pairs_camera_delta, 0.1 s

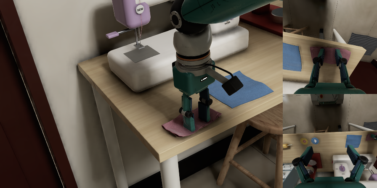R 415 -230 664, 13 83 54, -87 36 -33, 96. L 117 52 713, 13 83 54, -79 42 -45, 32. Camera 1214, -13 -83 -54

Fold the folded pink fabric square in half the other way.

R: position x=-1 y=+0 z=+1 | L: position x=+0 y=+4 z=+3 rotation rx=+0.0 ry=+0.1 rz=-0.1
